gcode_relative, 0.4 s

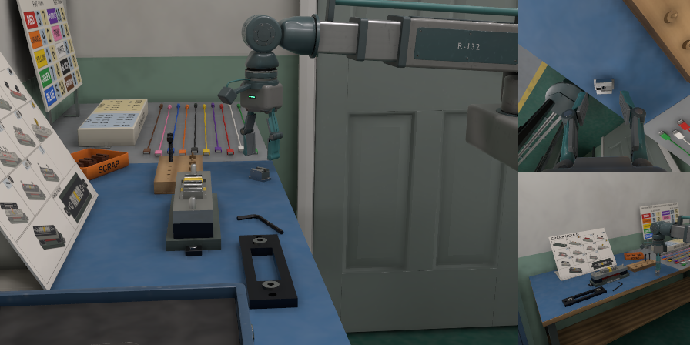R 627 35 909, 0 0 -100, 69 -72 0, 50. Base. Camera 743 1370 1217, -8 -96 -25, -100 8 0

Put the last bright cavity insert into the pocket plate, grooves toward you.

G91 G1 X0.5 Y-0.9 Z-18.1
